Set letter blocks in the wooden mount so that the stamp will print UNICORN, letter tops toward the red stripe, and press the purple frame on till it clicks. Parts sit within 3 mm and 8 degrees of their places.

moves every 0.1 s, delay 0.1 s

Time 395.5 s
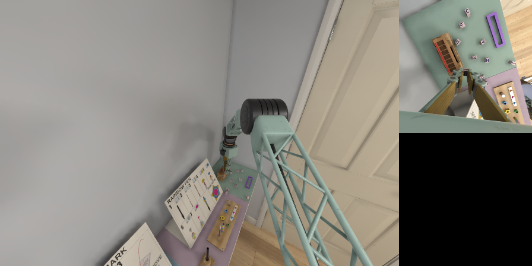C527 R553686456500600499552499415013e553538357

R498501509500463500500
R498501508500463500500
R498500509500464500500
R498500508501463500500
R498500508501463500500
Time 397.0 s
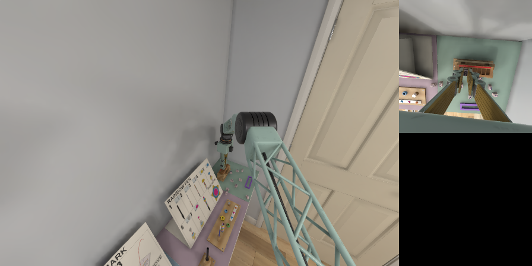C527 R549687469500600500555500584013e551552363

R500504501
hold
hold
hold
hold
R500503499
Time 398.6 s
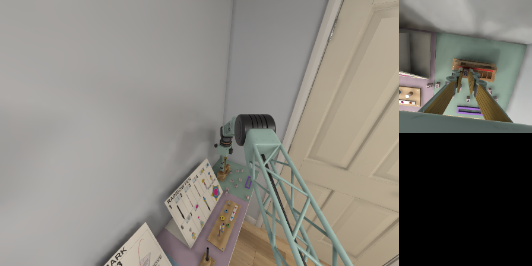C527 R549692469500600500553500585020e551553364

hold
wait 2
R500497500
R500494500
R500489499
R500488498501498498506
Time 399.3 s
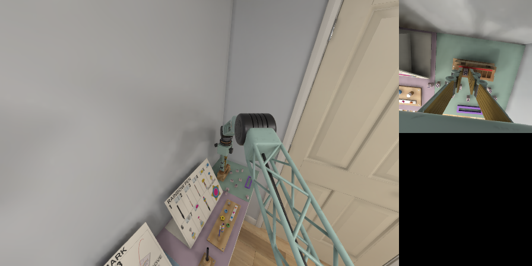C527 R549689469500600501553499585020e551551363

R501491494505493493500
R502496489508488488500
R502497484510482485500
R502498481510477483500
R502498478508475483500
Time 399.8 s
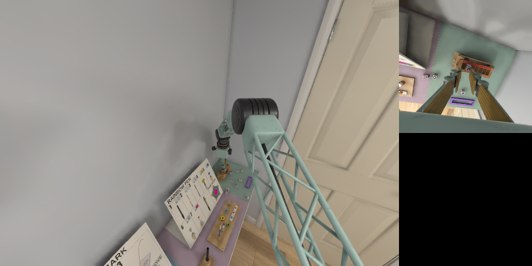C527 R551687463515598515532481593026e545537357

R501499478505474485500
R501500479502475486500
R501500479499475486500
R501499479498476486500
R503500478497476486500
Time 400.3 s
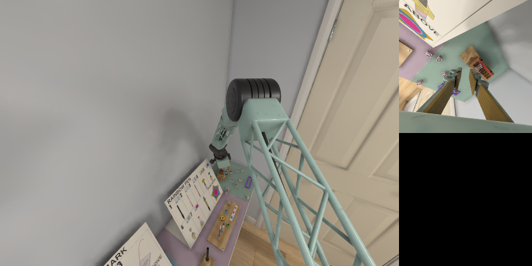C527 R552687451529590534474473593026e537521347

R503500478496477487500
R502501479495477487500
R503503479495477487500
R503506479495477488500
R503515480495478490500
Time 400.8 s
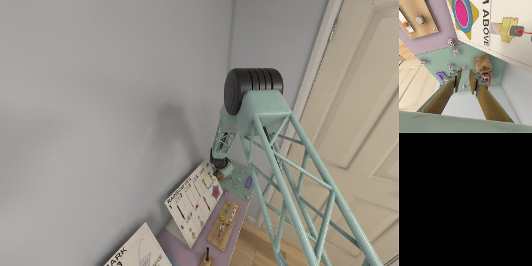C527 R554688439532585542431490572026e535515343

R503524481495480493500
R502528485496486496500
R501525491498492498500
R500518496
R500510499499499500500
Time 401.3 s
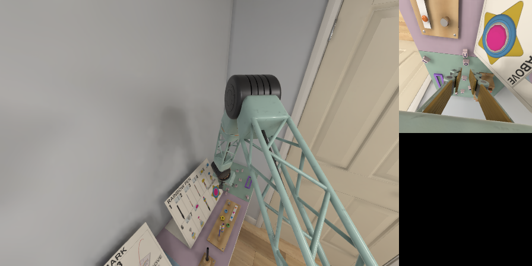C527 R554699433529584545416499555026e536520346

R500503500
hold
hold
hold
R500504500
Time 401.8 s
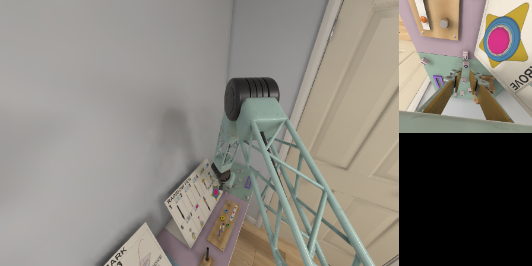C527 R554701433529585545416500554026e536522347

R500507500500499500500
R500510500
R501510499
R500508500
R500505500
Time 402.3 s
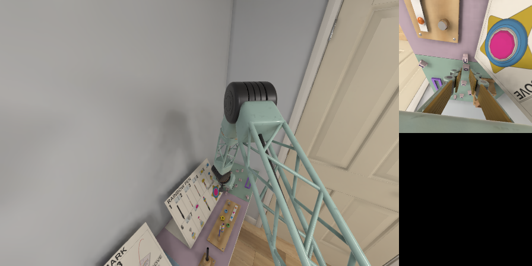C527 R555705433528585545416500554026e536524349

hold
hold
R500500500
R500500500500500500474
hold
hold
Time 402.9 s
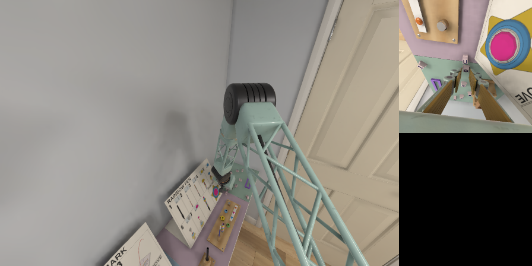C527 R555706433528585545416500554025e536525349

hold
hold
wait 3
R500497504
R499493509
R499484520500500499500
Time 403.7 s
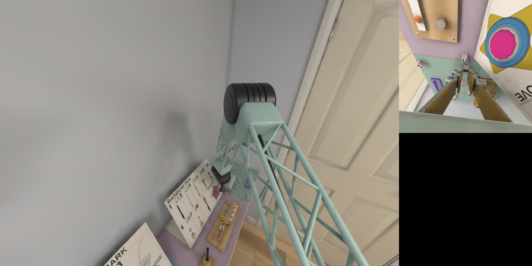C527 R555705434528585545415500553017e536525349

R498475531
R497468539500500499500
R497465543
R497465544501499500500
R497467545502499501500
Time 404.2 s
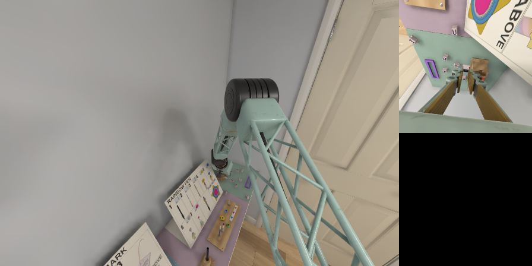C527 R553690452529585544416501554017e536522348

R497475543502499501500
R498486539
R499499528502499500500
R501507517
R501508508
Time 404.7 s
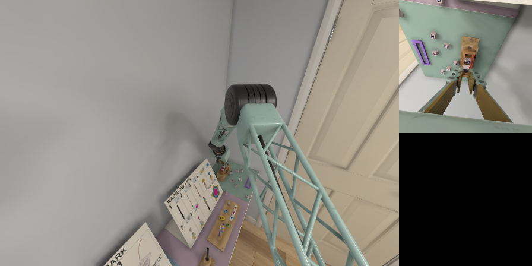C527 R551682471528586544415500553017e537526350

R501507502
hold
hold
hold
hold
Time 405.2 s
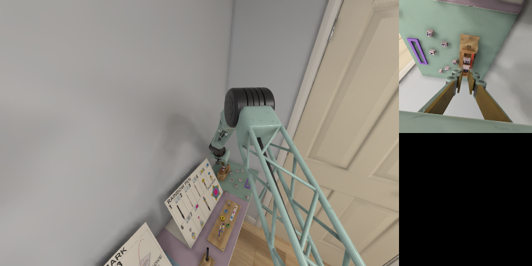C527 R552684472528584546415499553017e537529352

R500501500
R500503500
R500505500
R500505500
R500505499
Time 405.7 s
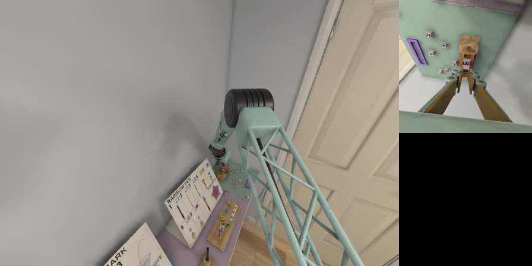C527 R552686472528585546415499553017e537529352

R500505499
R500505500
R500505500
R500505500
R500506500
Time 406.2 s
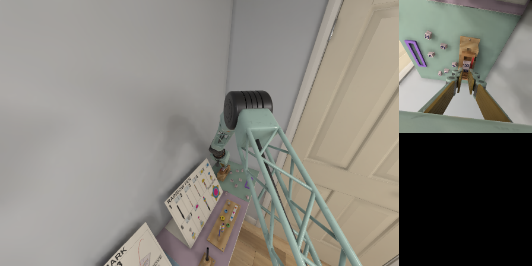C527 R552689472528585546415499553017e537531353

R500505500
R500503500
R500501500500500500515
hold
hold
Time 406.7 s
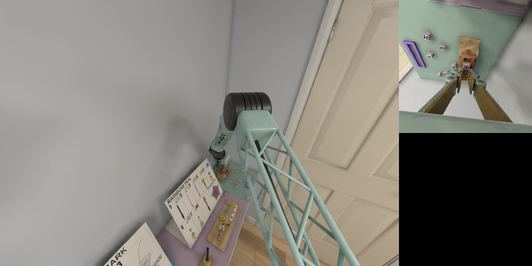C527 R552690472528584546415499553020e537532354

hold
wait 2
R500497500
R500492500
R501484500500501501500
R504479501499504501500
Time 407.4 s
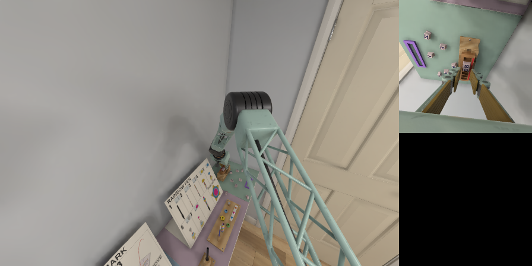C527 R552689472528584546415499553032e537531353

R512482504499511503500
R521490506500519505500
R529498508500525508500
R532500510500529510500
R534500511500530512500
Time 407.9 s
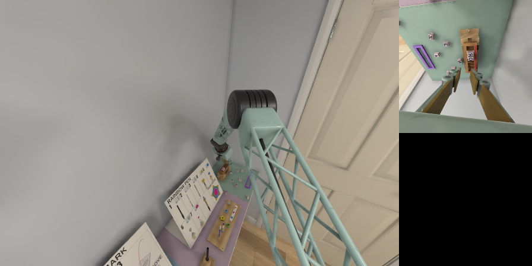C527 R562681475532588536436492577032e543534355

R535501510499530513500
R535501510499530514500
R534504511499529516500
R535512511497528517500
R534519510496527518500
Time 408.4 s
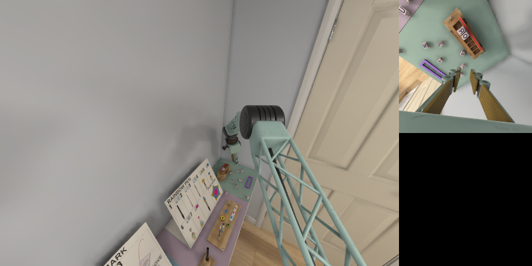C527 R578682480524595518486485598032e556546361

R529525509496522518500
R525524507497516516500
R522525507498513514500
R517528506498510512500
R513528504499507509500
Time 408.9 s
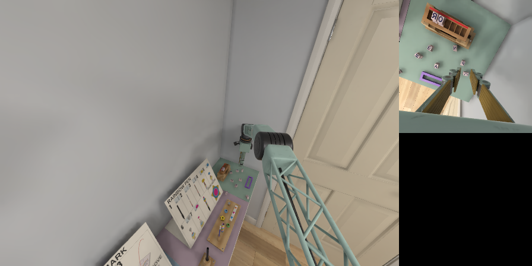C527 R592693485499600505527496596032e577577368

R507521502
R503512501
R500505501501500500500
hold
hold
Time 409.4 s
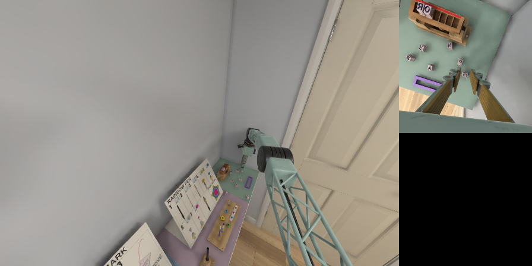C527 R596702486490599504534500594032e583593369

hold
R500504500
R500507500
R500510500
R500510500
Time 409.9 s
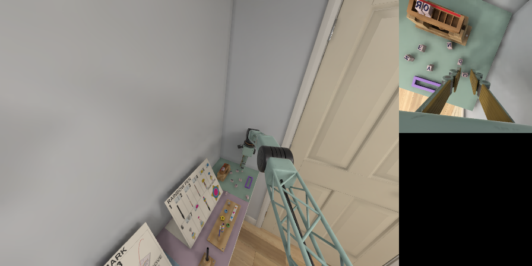C527 R596704486491599504534500594032e583594370

R500508500
R500505500
R500502500
R500501500500500500468
hold
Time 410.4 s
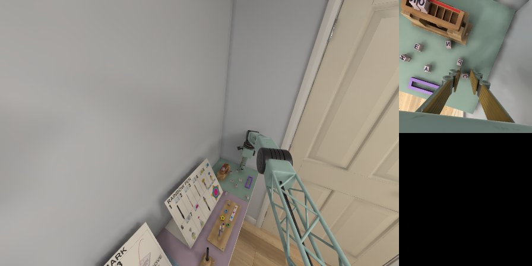C527 R596707486491599504534500594032e583595370

hold
hold
hold
hold
hold
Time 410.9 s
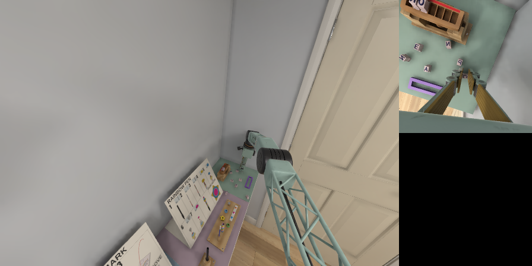C527 R596707486491599504534500594017e583595370

hold
R500497500
R500492500
R500482500500501500500
R498472500499504500500
R491465498498511500500
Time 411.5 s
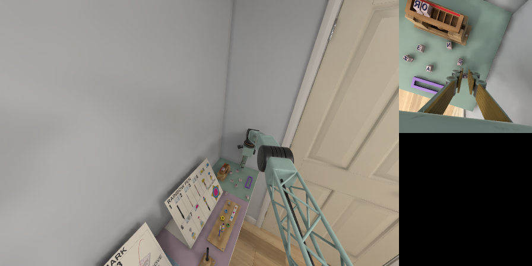C527 R595702486491599504535499594017e583592369

R484465496497519499500
R478467496497527498500
R475472495497532497500
R473483495497533497500
R473492495498533498500
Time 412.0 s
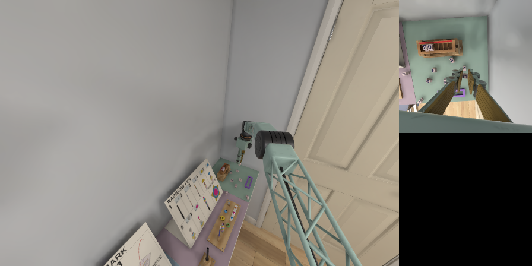C527 R584684484496600504577501563017e573570367

R472498495499534498500
R473499495500534498500
R473499495501533499500
R473500495501533499500
R472498495501533499500
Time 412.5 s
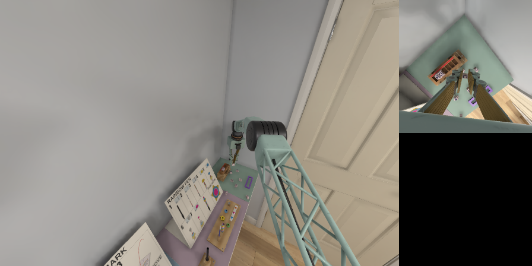C527 R571684481501600505599498511017e564561366

R473500495502533499500
R474500495503532500500
R476499495503529500500
R483501497502521500500
R489503498501513501500
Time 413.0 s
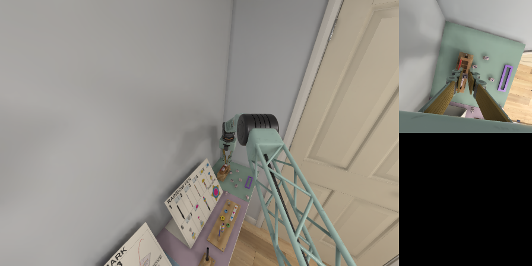C527 R556684478506599508587498451017e552552363

R495504499
R499503500500501501500
hold
R501500500
hold
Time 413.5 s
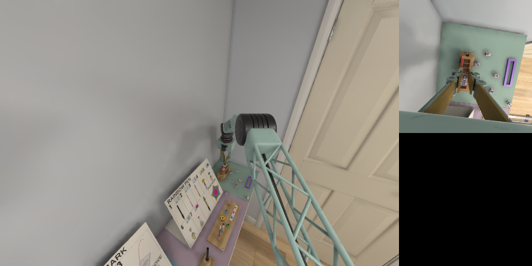C527 R555685478506599508585500447017e551553363

hold
R500500500
R500502500
R500505500
R500506500
R500505499
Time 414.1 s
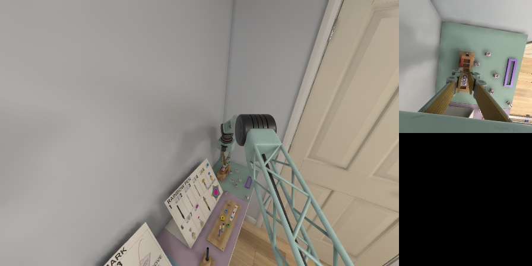C527 R555687478506600508585499447017e551554364

R500505499
R500505500
R500506501
R500505500
R500506500
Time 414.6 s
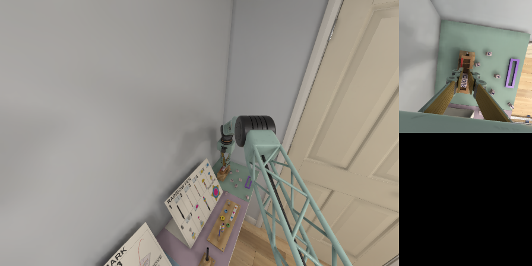C527 R555689478506600508585499447017e551555364

R500505500
R500504500
R500501500500500500515
hold
hold
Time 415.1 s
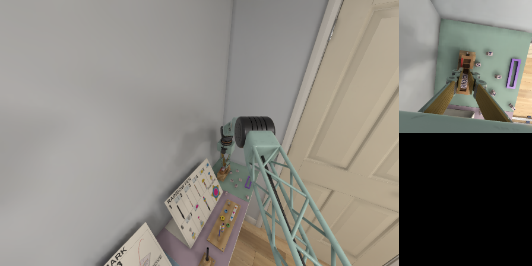C527 R555691478506599508585500447017e551556364

hold
hold
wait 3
R500497500
R500492499
R501484498500501499500
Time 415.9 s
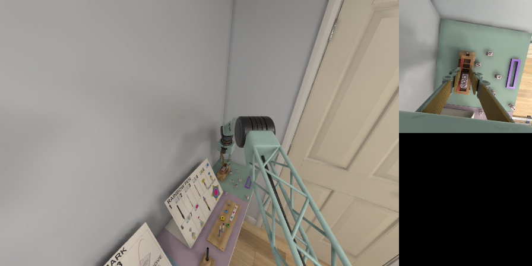C527 R555689478506599508585500447032e551555364

R503479495501503498500
R508482484502507494500
R514489471503512491500
R518495462505515488500
R521498456505517487500
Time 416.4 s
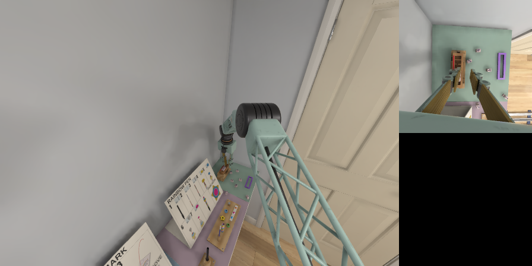C527 R561683467519597513575494434032e548537357

R521499454505517488500
R522500454505516488500
R523499452505515488500
R523500452505515489500
R523506453505514490500
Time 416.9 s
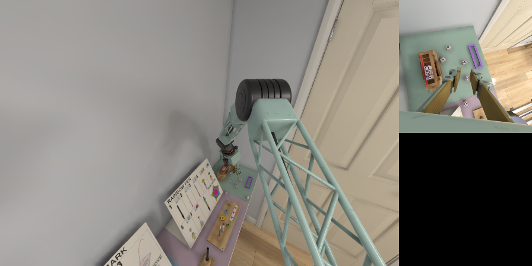C527 R572682444538591517554493416032e545522349

R522511455505513490500
R521519457505513490500
R521526458506512491500
R519530463505509492500
R513530474503506494500
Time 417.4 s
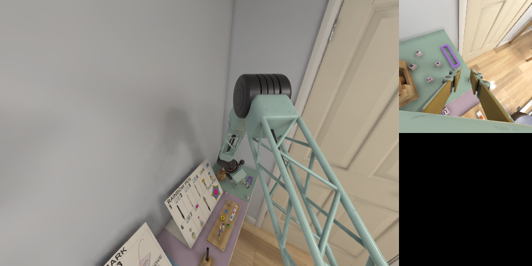C527 R584691421555582518534499406032e543519346

R507525485502504497500
R503516494
R501508498499501499500
hold
R500501499
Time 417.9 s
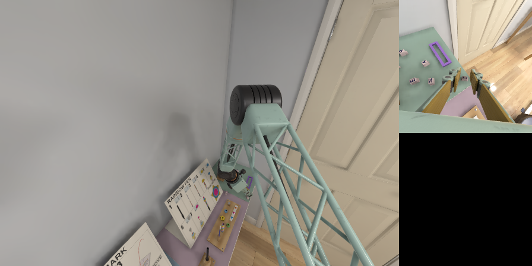C527 R587701415559579518529500404032e541527351

hold
hold
R500504500
R500508500
R500511500
R500510500
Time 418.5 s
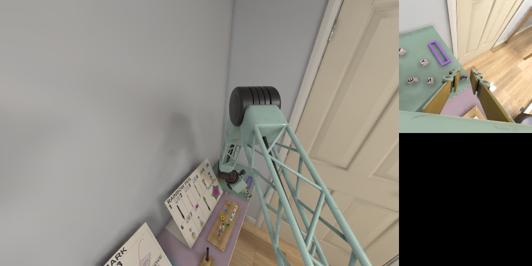C527 R587703415559579518529499404032e541529352

R500508500
R500505500
hold
hold
hold
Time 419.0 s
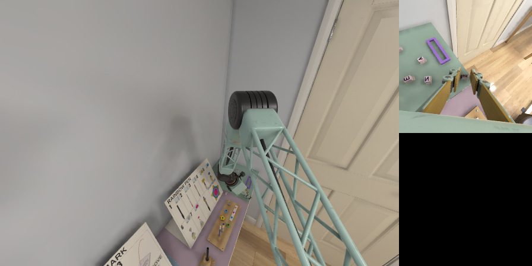C527 R587706415559579518529500404032e541531353

R500500500500500500468
hold
hold
hold
hold
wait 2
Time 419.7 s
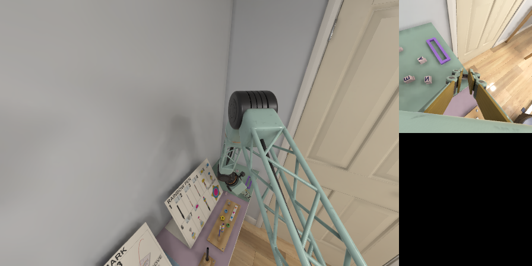C527 R587706415559579518529500404017e541531353

hold
R498497504500499500500
R495492510500497501500
R489483522500494502500
R484474534499490502500
R480468542499487502500
R478467547500485502500
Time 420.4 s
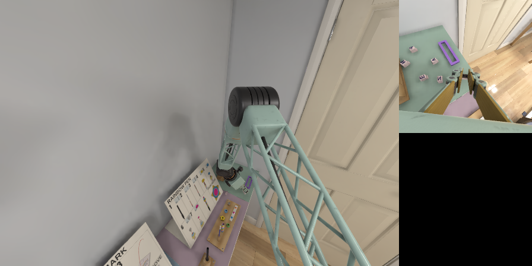C527 R581697427555580523540498408017e540525350

R478467548501484502500
R478471549502483502500
R478481549502483501500
R477490549503484500500
R478497548503484500500
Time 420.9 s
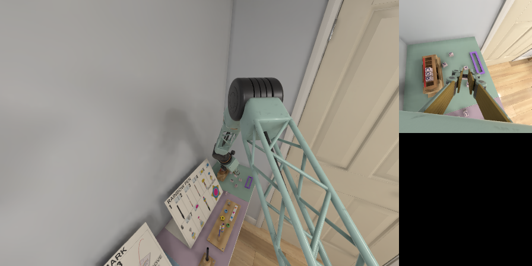C527 R569683452545582536564498423017e538523348

R478499548504483500500
R480500547504484499500
R481500542504485499500
R486502531504489500500
R493503519504493500500
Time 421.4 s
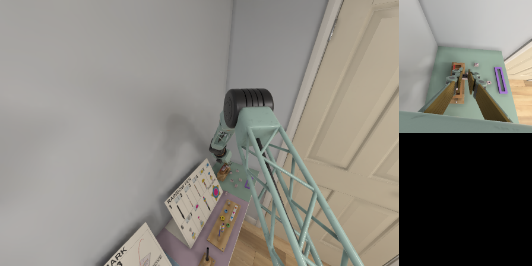C527 R557683476535580548582498443017e537532353

R497503508
R500504502
R500502500500499500500
hold
R500501499
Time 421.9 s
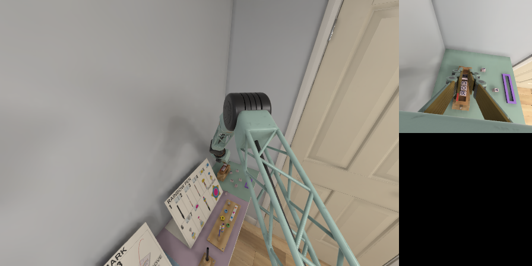C527 R556684479533579552585500447017e537533354

hold
hold
R500503500
R501505500
R501506500
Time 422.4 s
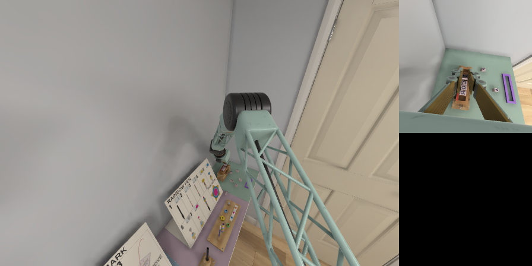C527 R556685479533579552585500447017e537533354

R500505499
R500505499
R500505500
R500505500
R500505500
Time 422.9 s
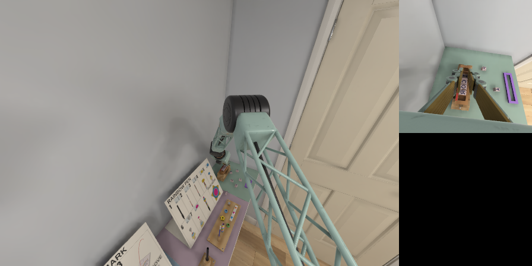C527 R556688479533579552585500447017e537535355

R500506500
R500506500
hold
R500501500500500500515
hold
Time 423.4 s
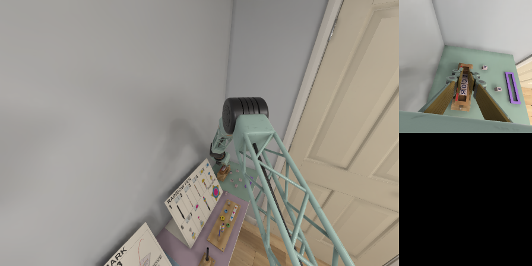C527 R556690479533579552585500447017e537537356

hold
hold
hold
hold
hold
hold
